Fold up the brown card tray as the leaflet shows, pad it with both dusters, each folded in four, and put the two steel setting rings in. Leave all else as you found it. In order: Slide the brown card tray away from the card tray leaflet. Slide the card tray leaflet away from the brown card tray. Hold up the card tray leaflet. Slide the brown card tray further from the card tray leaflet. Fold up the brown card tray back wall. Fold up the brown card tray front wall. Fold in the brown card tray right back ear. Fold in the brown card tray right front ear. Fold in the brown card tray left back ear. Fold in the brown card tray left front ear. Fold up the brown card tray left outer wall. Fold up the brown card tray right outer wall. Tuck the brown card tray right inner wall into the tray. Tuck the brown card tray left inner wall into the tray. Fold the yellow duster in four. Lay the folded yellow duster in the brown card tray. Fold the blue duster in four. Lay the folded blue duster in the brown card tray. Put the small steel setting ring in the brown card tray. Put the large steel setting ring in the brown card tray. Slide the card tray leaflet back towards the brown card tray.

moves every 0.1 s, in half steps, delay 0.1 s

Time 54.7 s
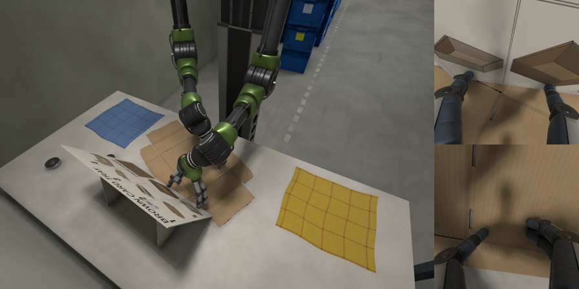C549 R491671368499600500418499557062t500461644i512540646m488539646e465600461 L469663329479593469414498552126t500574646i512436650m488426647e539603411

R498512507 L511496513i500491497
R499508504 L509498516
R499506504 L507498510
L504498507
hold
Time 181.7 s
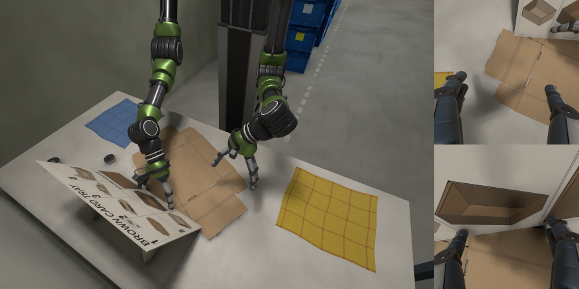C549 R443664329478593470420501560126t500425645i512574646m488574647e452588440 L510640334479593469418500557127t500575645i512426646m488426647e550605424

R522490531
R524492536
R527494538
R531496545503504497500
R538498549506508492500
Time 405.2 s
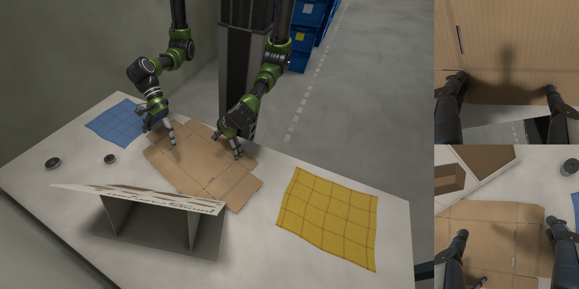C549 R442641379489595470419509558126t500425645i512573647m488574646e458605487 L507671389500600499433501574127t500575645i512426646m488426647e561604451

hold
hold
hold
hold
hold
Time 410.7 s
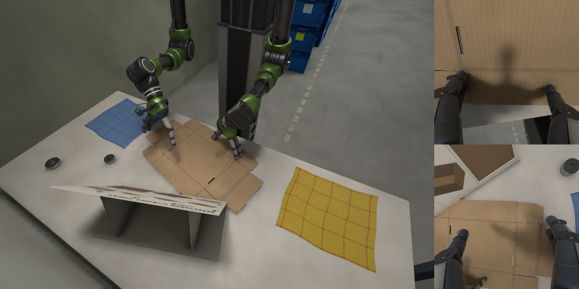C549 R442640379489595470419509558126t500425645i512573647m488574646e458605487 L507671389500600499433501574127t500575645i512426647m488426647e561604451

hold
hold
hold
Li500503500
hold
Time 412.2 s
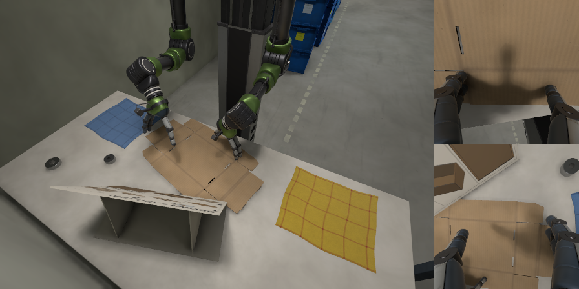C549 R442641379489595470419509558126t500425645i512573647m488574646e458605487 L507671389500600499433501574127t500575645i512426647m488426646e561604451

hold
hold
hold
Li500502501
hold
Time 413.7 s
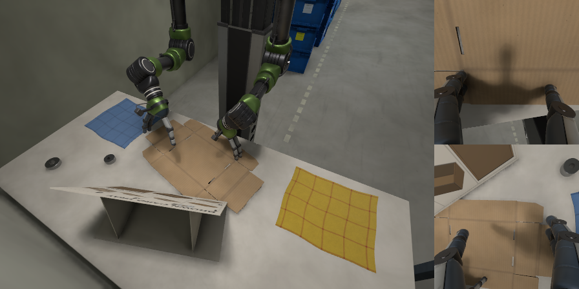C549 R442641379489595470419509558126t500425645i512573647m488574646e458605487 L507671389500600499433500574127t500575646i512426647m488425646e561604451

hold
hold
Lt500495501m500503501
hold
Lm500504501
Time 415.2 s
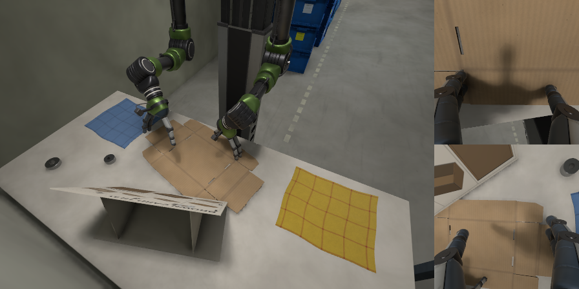C549 R442641379489595470419509558126t500425645i512573647m488574646e458605487 L507671389500600499433501574127t500575645i512426646m488426646e561604451

Lm500503502
Lt500495502m500502501
hold
hold
Li500502502
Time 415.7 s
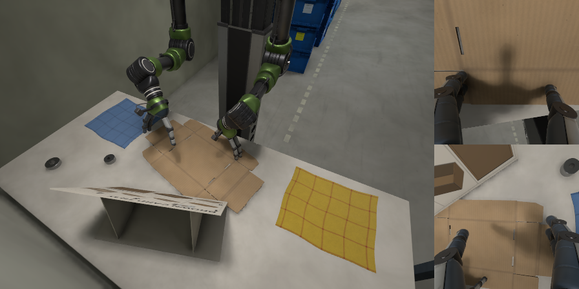C549 R442641379489595470419509558126t500425645i512573647m488574646e458605487 L507671389500600499433500574127t500575646i512427646m488426646e561604451

hold
hold
Lt500495501
Li500503501m500502501
hold
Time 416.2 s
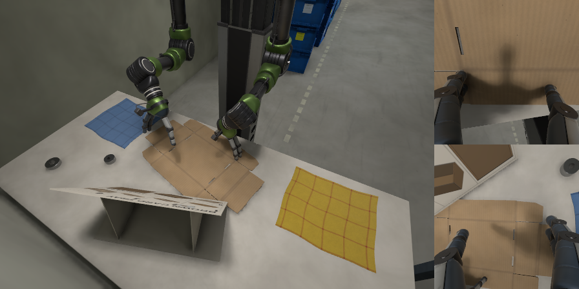C549 R442641379489595470419509558126t500425645i512573647m488574646e458605487 L507671389500600499433500574127t500575646i512426647m488426646e561604451

hold
Li500503501m500502501
hold
Lm500502501
hold
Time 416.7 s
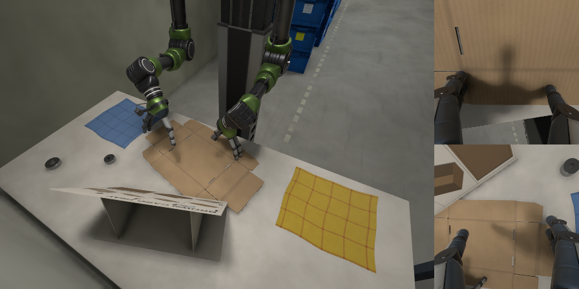C549 R442641379489595470419509558126t500425645i512573647m488574646e458605487 L507671389500600499433501574127t500575645i512426647m488426646e561604451

hold
hold
Lt500496503i500504501
hold
hold
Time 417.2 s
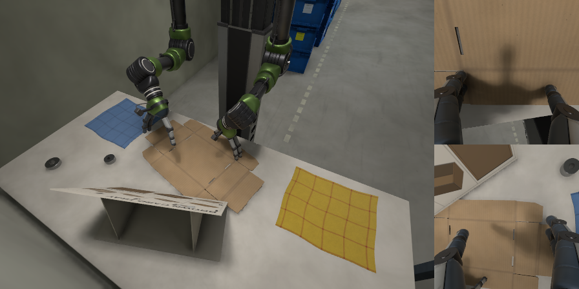C549 R442641379489595470419509558126t500425645i512573647m488574646e458605487 L507671389500600499433501574127t500575646i512426647m488425646e561604451

hold
hold
hold
hold
Lt500495501i500503501
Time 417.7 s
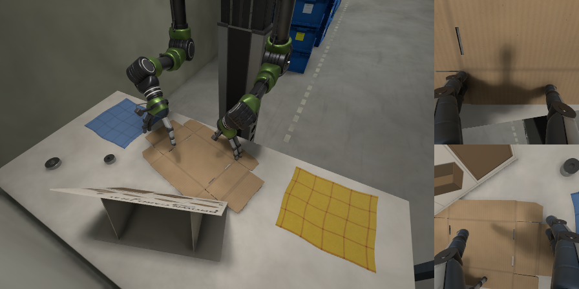C549 R442641379489595470419509558126t500425645i512573647m488574646e458605487 L507671389500600499433500574127t500575646i512426647m488425646e561604451

hold
Li500502501
hold
hold
hold
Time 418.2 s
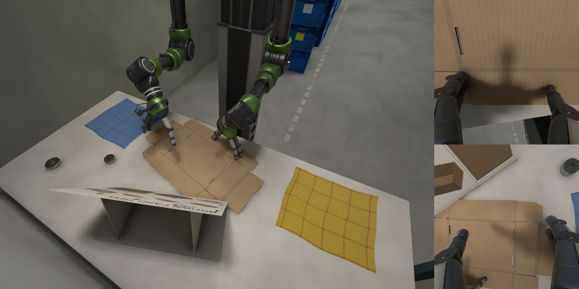C549 R442641379489595470419509558126t500425645i512573647m488574646e458605487 L507671389500600499433501574127t500575645i512426646m488425646e561604451

hold
Lm500503501
hold
hold
Lm500503501
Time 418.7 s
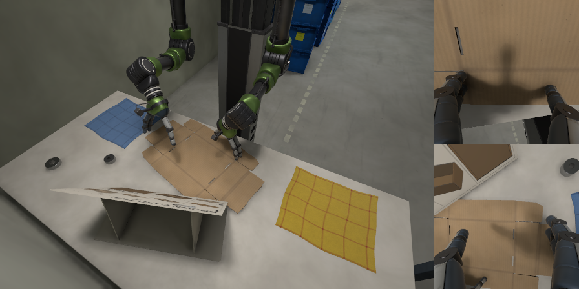C549 R442641379489595470419509558126t500425645i512573647m488574646e458605487 L507671389500600499433501574127t500575645i512426646m488425646e561604451

hold
hold
Lm500503501
hold
hold
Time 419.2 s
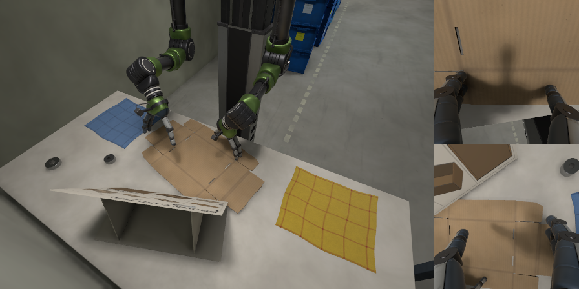C549 R442641379489595470419509558126t500425645i512573647m488574646e458605487 L507671389500600499433501574127t500575645i512426646m488426646e561604451

hold
hold
hold
Lm500503502
Li500503502
Lt500496503
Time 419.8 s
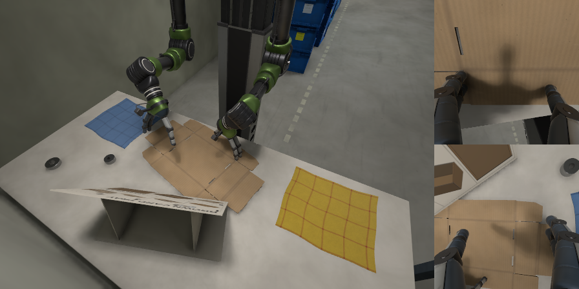C549 R442641379489595470419509558126t500425645i512573647m488574646e458605487 L507671389500600499433500574127t500575645i512426646m488426646e561604451

hold
hold
Li500503501
Lt500495501m500503501
Li500503500
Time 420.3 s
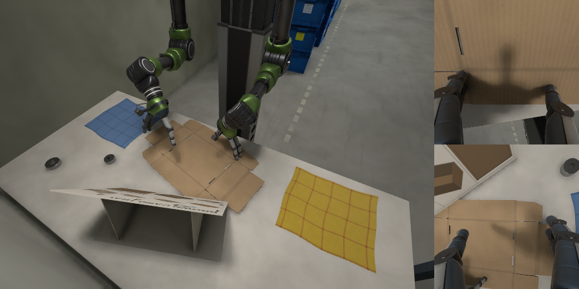C549 R442641379489595470419509558126t500425645i512573647m488574646e458605487 L507671389500600499433500574127t500575646i512426647m488426647e561604451

hold
hold
Lm500503501
hold
Li500502501
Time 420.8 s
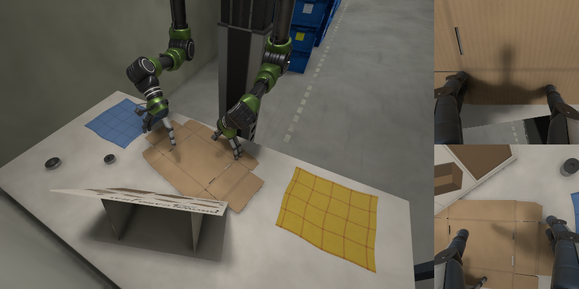C549 R442641379489595470419509558126t500425645i512573647m488574646e458605487 L507671389500600499433501574127t500575645i512427646m488426647e561604451

hold
hold
hold
Li500502501
hold
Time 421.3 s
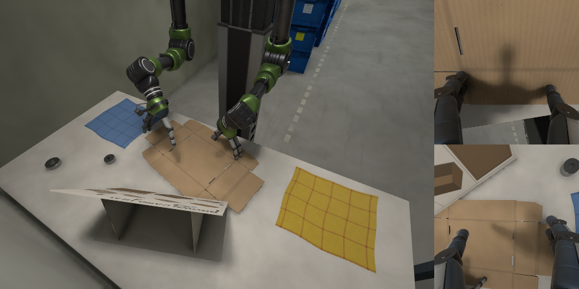C549 R442641379489595470419509558126t500425645i512573647m488574646e458605487 L507671389500600499433500574127t500575645i512426646m488426647e561604451

hold
Lm500504501
Li500502501
hold
Lt500496501m500503501
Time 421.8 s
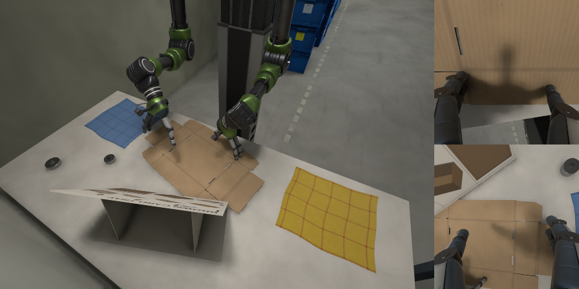C549 R442641379489595470419509558126t500425645i512573647m488574646e458605487 L507671389500600499433500574127t500575645i512426647m488427646e561604451

hold
Li500501501
Lt500496502m500502501
hold
Li500502501
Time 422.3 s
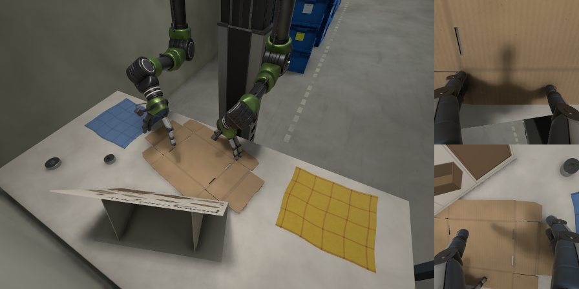C549 R442641379489595470419509558126t500425645i512573647m488574646e458605487 L507671389500600499433501574127t500575645i512426647m488427646e561604451

Lm500502501
hold
Lt500496502
Lm500502501
Li500503501
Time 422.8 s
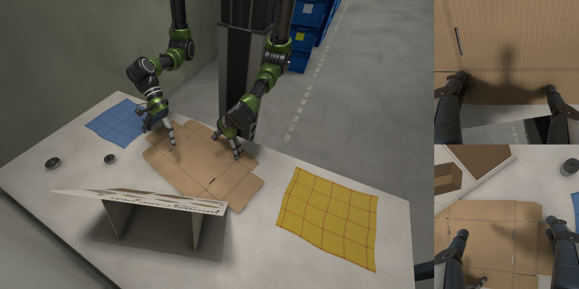C549 R442641379489595470419509558126t500425645i512573647m488574646e458605487 L507671389500600499433501574127t500575645i512425647m488426646e561604451

Lm500501501
hold
hold
hold
hold
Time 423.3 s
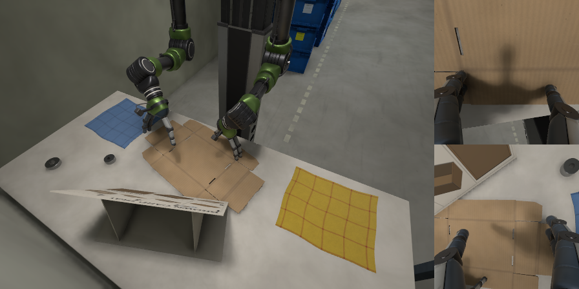C549 R442641379489595470419509558126t500425645i512573647m488574646e458605487 L507671389500600499433500574127t500575646i512425647m488425646e561604451

Li500504501
Lm500503501
hold
Li500503501
Lm500503501
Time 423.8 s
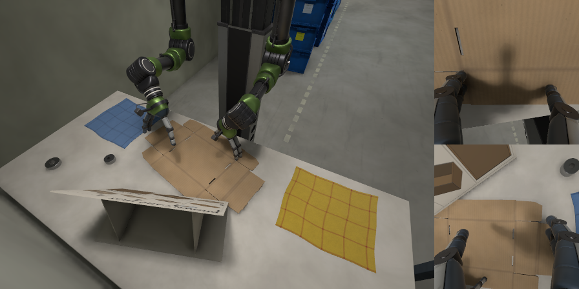C549 R442641379489595470419509558126t500425645i512573647m488574646e458605487 L507671389500600499433500574127t500575645i512426646m488425646e561604451

Lm500504501
hold
hold
hold
hold
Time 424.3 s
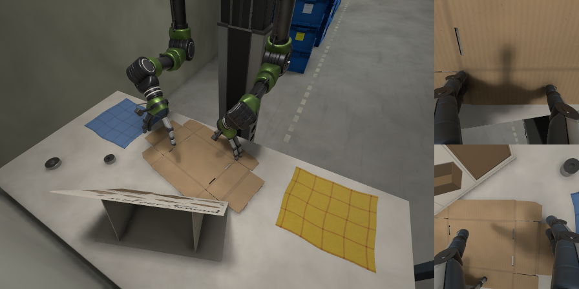C549 R442641379489595470419509558126t500425645i512573647m488574646e458605487 L507671389500600499433500574127t500575645i512426646m488426646e561604451

hold
hold
Lt500495502
Lm500503502
hold
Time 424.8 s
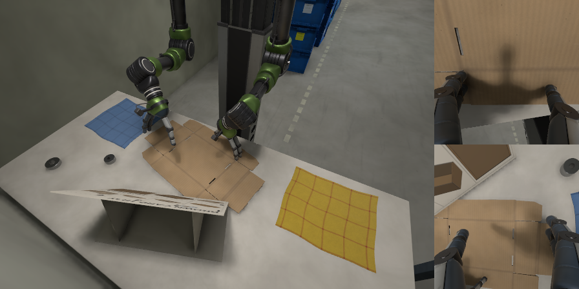C549 R442641379489595470419509558126t500425645i512573647m488574646e458605487 L507671389500600499433500574127t500575645i512426646m488426646e561604451

hold
hold
hold
hold
hold
